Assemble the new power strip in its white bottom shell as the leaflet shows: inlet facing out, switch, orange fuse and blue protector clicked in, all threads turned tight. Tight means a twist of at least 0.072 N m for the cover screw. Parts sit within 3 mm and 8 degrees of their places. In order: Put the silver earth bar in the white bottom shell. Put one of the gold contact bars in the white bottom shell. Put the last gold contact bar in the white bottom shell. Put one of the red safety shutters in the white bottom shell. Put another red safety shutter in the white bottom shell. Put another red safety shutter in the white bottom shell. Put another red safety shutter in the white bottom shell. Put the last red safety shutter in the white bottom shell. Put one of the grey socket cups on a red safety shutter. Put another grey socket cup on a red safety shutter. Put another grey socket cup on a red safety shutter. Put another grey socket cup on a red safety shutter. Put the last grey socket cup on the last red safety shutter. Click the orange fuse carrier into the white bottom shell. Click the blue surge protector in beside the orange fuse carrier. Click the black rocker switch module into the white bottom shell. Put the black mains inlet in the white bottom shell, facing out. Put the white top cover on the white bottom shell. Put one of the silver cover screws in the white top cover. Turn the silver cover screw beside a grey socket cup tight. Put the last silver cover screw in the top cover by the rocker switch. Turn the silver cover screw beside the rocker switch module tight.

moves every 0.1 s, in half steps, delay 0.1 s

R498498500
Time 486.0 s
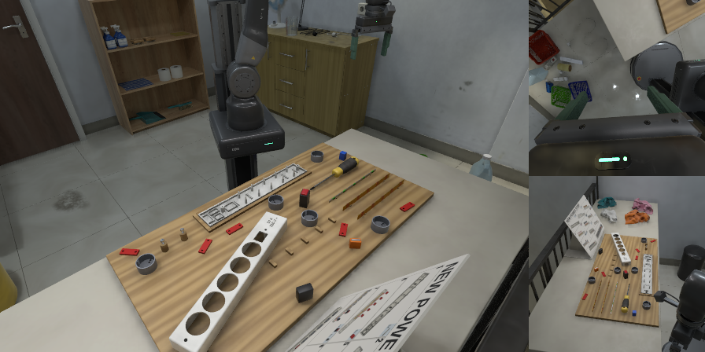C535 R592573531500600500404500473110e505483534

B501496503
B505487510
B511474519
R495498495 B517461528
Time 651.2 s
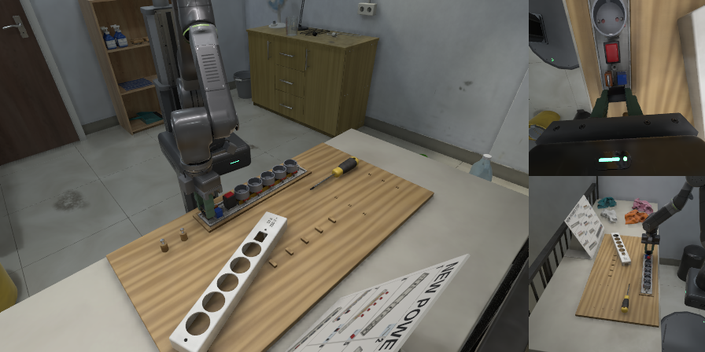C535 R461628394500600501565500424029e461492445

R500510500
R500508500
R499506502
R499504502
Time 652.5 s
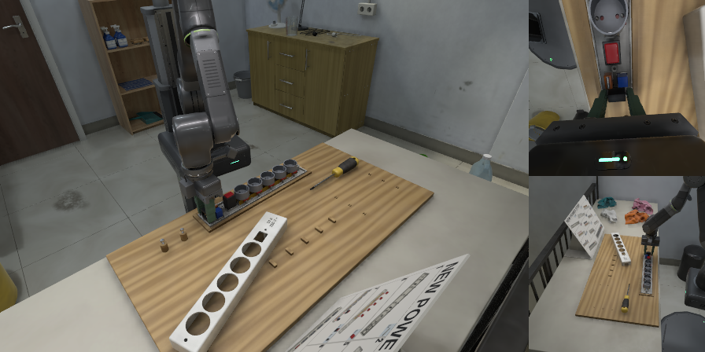C535 R461631394500600500565500424035e462494443

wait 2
R501482503
R502466501
R503454499500498500500
R507452490500494500537
R525462463500488500500
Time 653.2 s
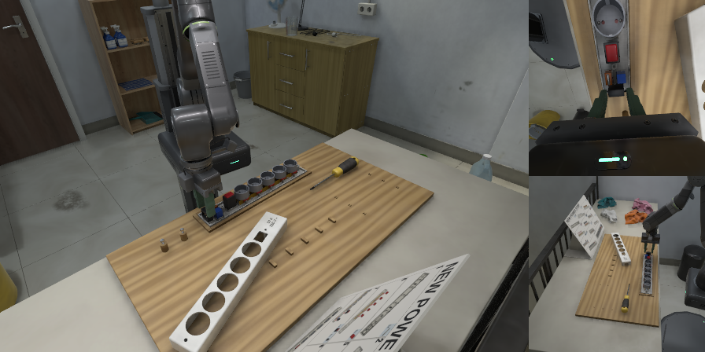C535 R462624393500600500566500425035e460490449

R544476432500482500500
R555490415500480500500
R560496411500478500500
R560500411500478500500
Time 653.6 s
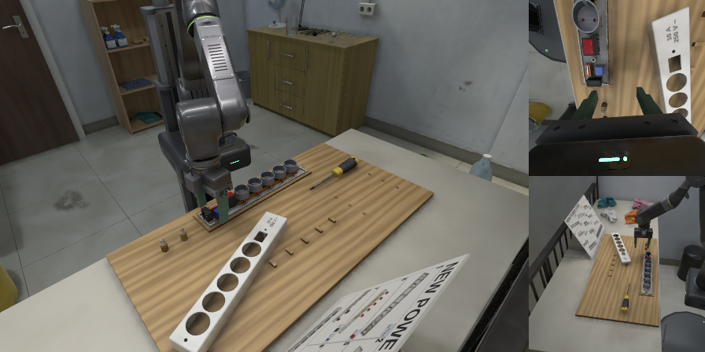C535 R471619379500600500575500434072e465495441

R560502411500478500500
R557506416498480499500
R549512425498482499500
R531520450498486499500
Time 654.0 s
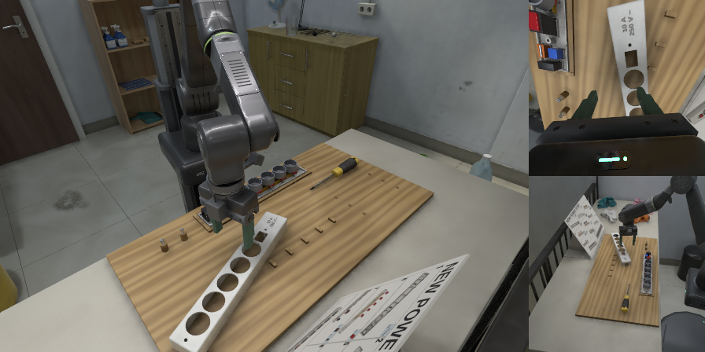C535 R483620362499600501583501445072e471503432

R514524478498490499500
R504514495
R502504501
hold
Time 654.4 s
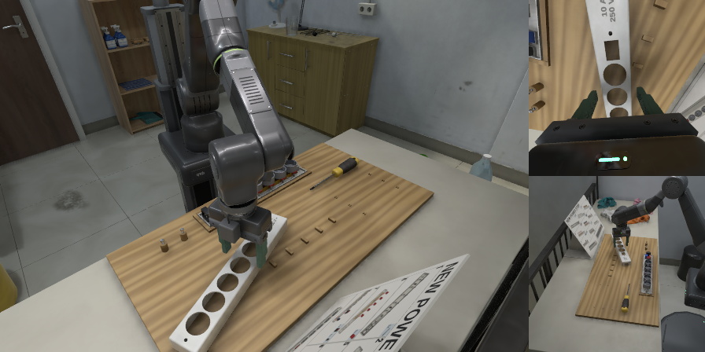C535 R487624355500600500587500452072e474508426

hold
R498508504
R498518504
R499528502
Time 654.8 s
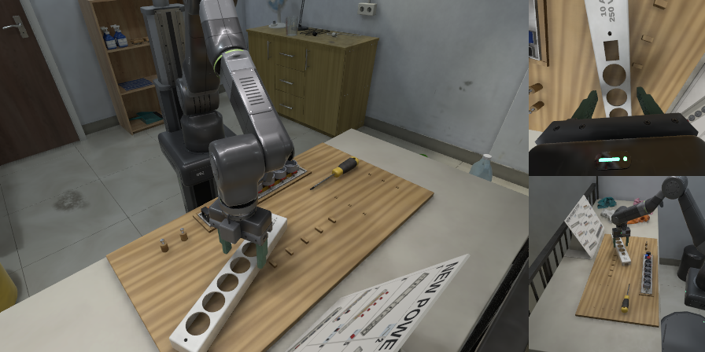C535 R487626355500600500587500451072e475509426

R499530502
R499524502
R499516502
hold
